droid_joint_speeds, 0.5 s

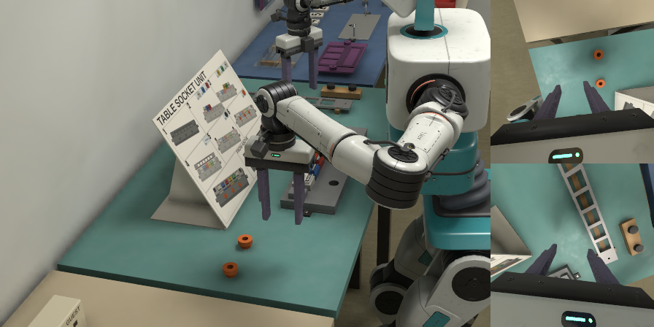R joints 116 75 -109 118 -81 92 -92, 377 -344 97, 0 1 -100, -72 -70 -1, 78. L joints 116 76 -103 124 -78 97 -52, 350 330 123, 0 0 -100, 99 -17 0, 57. Torso joints 330. Base. Camera 171 1582 965, 17 -85 -49, -99 -16 -7

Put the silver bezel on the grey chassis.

[-0.11, 0.01, -0.06, -0.64, -0.10, -0.07, -1.74, 0.37, 0.00, 0.00, 0.00, 0.00, 0.00, 0.00, 0.00, 0.56, -0.001, 0.000, 0.000, 0.000]
